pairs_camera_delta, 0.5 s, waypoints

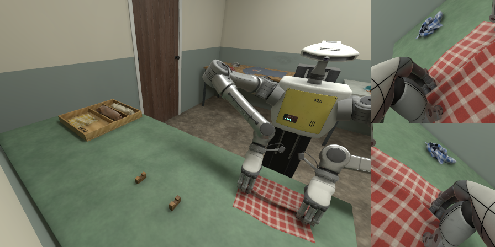R 269 264 712, -5 87 48, -56 38 -74, 36, tips 15 28 133, 25 80 136, 7 80 135, -11 80 131. L 430 327 613, -4 87 48, 62 -36 70, 25, tips 16 -34 132, 25 -74 134, 6 -76 134, -11 -73 131. Base. Camera 1410, 3 -87 -50

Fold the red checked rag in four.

R: position x=+0 y=+2 z=+2 grip=-28 thumb thumb_x=+1 thumb_y=+20 thumb_z=-5 index index_x=-1 index_y=-15 index_z=-3 middle middle_x=+0 middle_y=-7 middle_z=-1 ring ring_x=+0 ring_y=-6 ring_z=+0 | L: position x=+0 y=+0 z=+0 rotation rx=-0.1 ry=+0.0 rz=+0.0 grip=+3 thumb thumb_x=-1 thumb_y=+5 thumb_z=+2 index index_x=+0 index_y=+2 index_z=+2 middle middle_x=+0 middle_y=+3 middle_z=+1 ring ring_x=-1 ring_y=+1 ring_z=+0 | base forward=+0 left=+0 turn_left=+0.0
